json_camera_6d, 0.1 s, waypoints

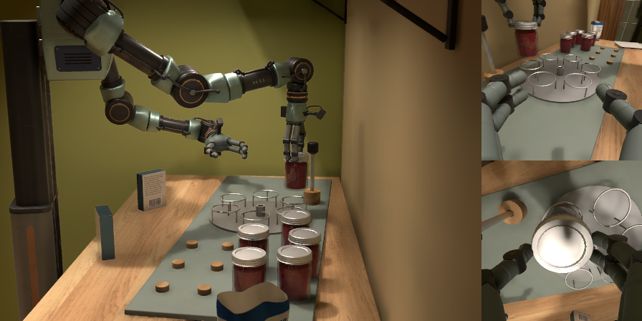R 157 -21 1815, 0 97 22, -36 21 -91, 63, tips 0 -41 145, 12 40 147, -12 39 146. L -36 -21 2028, 34 33 -88, -94 8 -33, 79, tips 0 49 146, 12 -47 146, -12 -47 147. Base. Camera 587, -1 -97 -23
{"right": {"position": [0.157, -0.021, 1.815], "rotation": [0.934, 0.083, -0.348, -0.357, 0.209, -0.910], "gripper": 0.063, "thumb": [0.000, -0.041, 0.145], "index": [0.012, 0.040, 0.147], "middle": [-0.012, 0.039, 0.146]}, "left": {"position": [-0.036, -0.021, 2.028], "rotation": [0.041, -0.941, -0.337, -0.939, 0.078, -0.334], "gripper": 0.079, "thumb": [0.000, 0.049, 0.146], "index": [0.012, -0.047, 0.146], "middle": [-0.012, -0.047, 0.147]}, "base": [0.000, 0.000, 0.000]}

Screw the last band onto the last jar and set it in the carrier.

{"right": {"position": [0.156, -0.004, 1.812], "rotation": [0.975, 0.049, -0.219, -0.224, 0.224, -0.949], "gripper": 0.049, "thumb": [0.000, -0.012, 0.138], "index": [0.012, 0.017, 0.143], "middle": [-0.012, 0.016, 0.142]}, "left": {"position": [-0.035, -0.021, 2.027], "rotation": [0.041, -0.941, -0.337, -0.936, 0.081, -0.341], "gripper": 0.079, "thumb": [0.000, 0.049, 0.146], "index": [0.012, -0.048, 0.146], "middle": [-0.012, -0.048, 0.146]}, "base": [0.000, 0.000, -0.001]}
